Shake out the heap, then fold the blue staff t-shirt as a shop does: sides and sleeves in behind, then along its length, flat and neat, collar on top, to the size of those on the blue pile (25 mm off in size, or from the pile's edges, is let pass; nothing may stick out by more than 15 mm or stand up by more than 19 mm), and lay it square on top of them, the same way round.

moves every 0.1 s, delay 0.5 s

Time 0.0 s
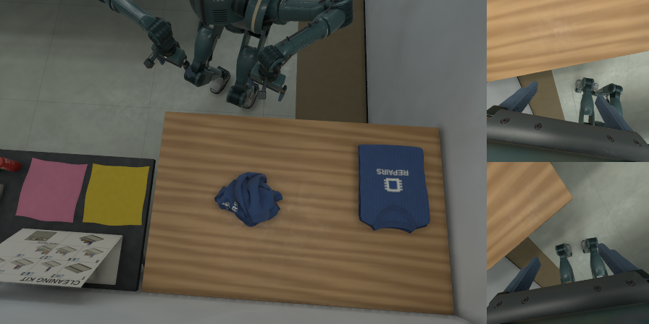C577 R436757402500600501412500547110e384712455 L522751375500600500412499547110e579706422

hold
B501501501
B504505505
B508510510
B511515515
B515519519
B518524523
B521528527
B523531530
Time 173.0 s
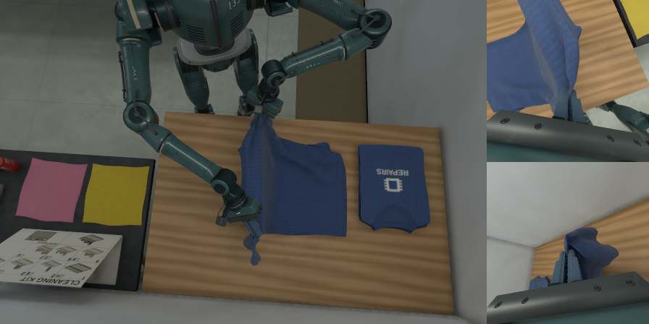C577 R511742246546555431417555488003e426699329 L512745340483591463419509558004e591682387

R470519500501499506500 L473520505503500501500e477512483
R471519500502499506500 L473520505503500501500
R471519500502499506500 L473519505503499501500
R471519500502499506500 L473519504
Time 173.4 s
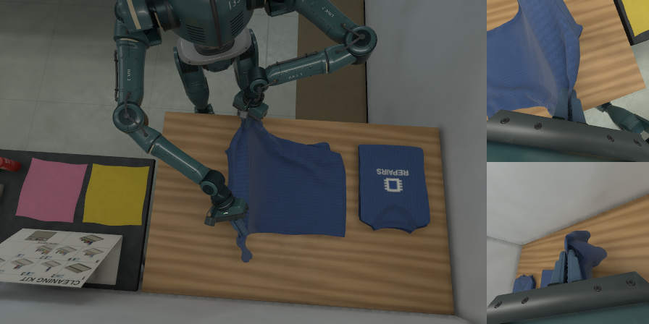C577 R499751247541561432412547488003e418701329 L501753341483592466419506558004e582687377

R470519500502499506500 L472519505502500500500
R471519500502499506500 L472519505503500500500
R470519500502499506500 L472519505503500501500
R470518500502499506500 L472519505502500501500e473515493
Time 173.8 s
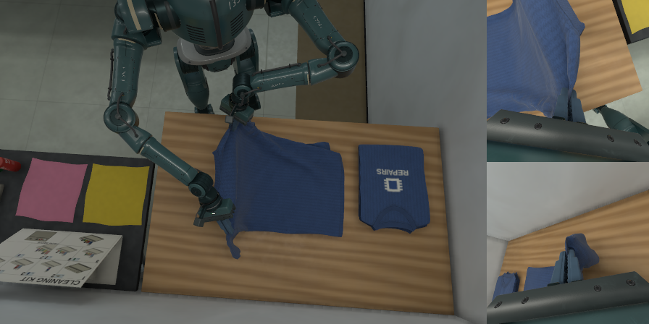C577 R489759248538565434409540487003e411702330 L491761342483593468418505558004e571693369

R470518500502499506500 L472519505502500501500e472514494
R470518500502499506500 L471519504503500501500e472513495
R469518500502499505500 L471519504503499501500
R470518500502499505500 L472518505
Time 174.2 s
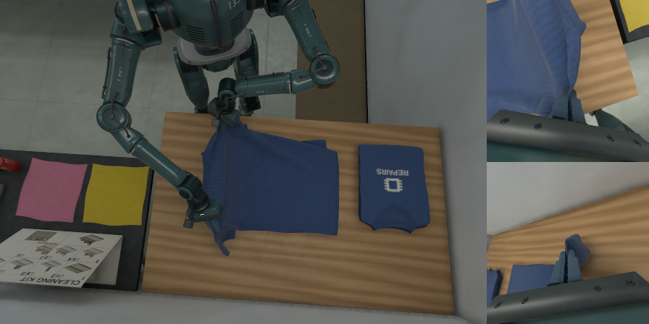C577 R476769250533572439406532486003e405703331 L478770343483594470417503556004e560700364

R470517500501499506500 L473517505502500500500
R476513500501499505500 L477514504
R482509499501500504500 L483510504502500501500
R490505499500500502500 L491506504
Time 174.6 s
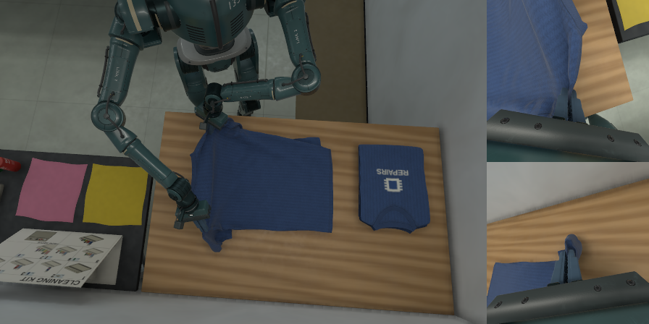C577 R463777251528577442404524485003e401704332 L466778344483594472417501556004e548706362

L497502503
hold
hold
hold
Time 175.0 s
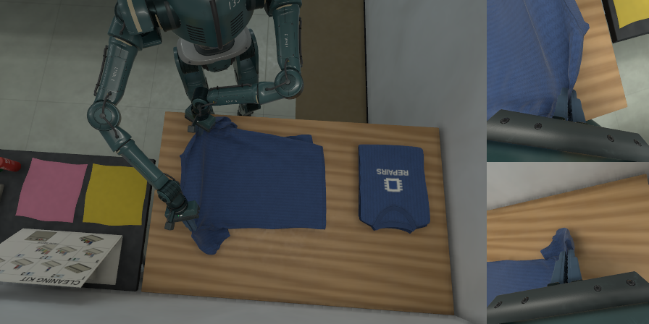C577 R452784252524580445403518483003e397706334 L455785345484595473416501555004e536712362

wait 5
R499502498499500501500 L500504502
R498506498 L499508502
R497511498500501502500 L499513503502500499500
R496514498500501503500 L498516503
R495515498499500504500 L497517503502500499500
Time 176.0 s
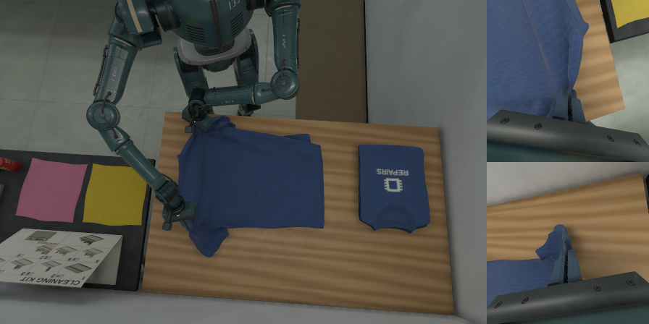C577 R450786252523581446403516483003e396706334 L453786345483595474416500554004e534713362

R494515498499500504500 L497516503
R494515499499500503500 L497516503501500499500
R493514498499500503500 L496516503502500499500e490505502
R492513498499500503500 L495515503502500499500
